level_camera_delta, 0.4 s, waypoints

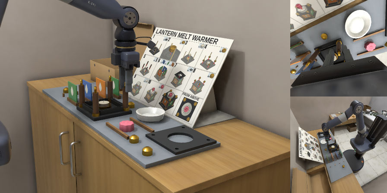R -60 310 1146, 0 100 0, 47 0 -88, 31. Base. Camera 414, 0 29 96, 100 -1 0

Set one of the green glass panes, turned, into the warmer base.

R443447530500551499490 B500500500
